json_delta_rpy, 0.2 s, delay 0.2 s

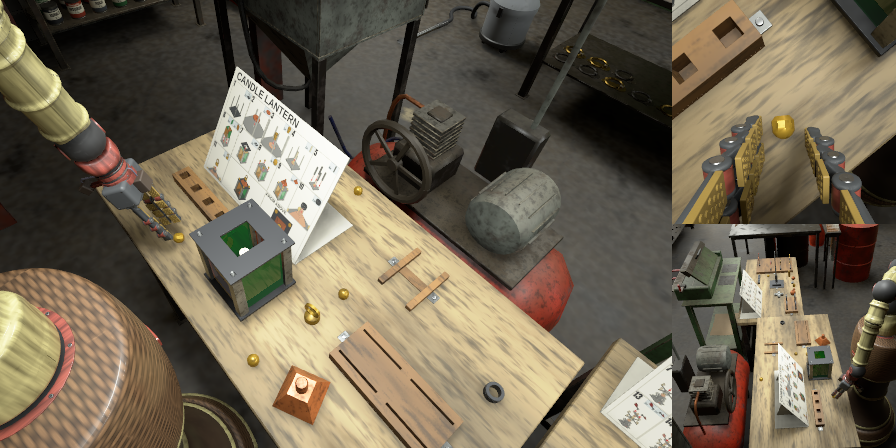R 394 219 66, 21 -23 -95, -74 -68 0, 38. Camera 139 -424 863, 51 34 -79, 61 -79 6

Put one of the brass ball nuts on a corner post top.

{"arm": {"position": {"x": 2.8, "y": -2.4, "z": -10.6}}}
